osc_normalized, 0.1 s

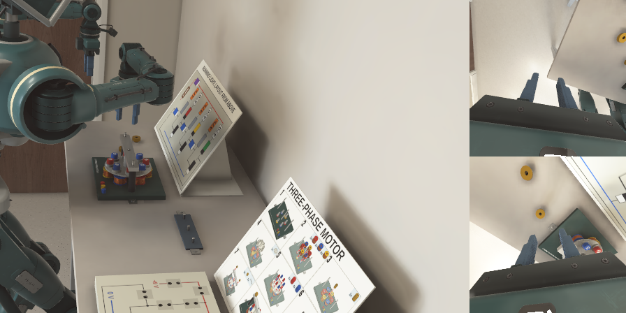R 425 130 130, -1 -1 -100, 58 -82 0, 44. L 438 462 176, 0 0 -100, -21 -98 0, 37. Base. Camera -470 -1583 896, 56 72 -41, 82 -56 13

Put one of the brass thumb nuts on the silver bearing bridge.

[0.015, 0.040, -0.094, -0.006, 0.000, -0.082, 0.19, 0.000, 0.000, 0.000, 0.000, 0.000, 0.000, 0.34, 0.000, 0.000, 0.000]
